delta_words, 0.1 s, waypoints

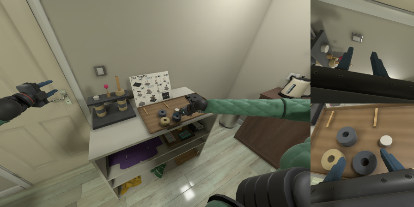R 184 523 647, -50 67 55, 74 0 68, 86. L -569 246 522, 6 0 100, 0 -100 0, 44. Base. Head -22 34. Camera 1467, 0 57 82, 100 0 0

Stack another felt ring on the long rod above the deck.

R left 2 ccw 1 L right 0 tipleft 1 B500500500 E501500
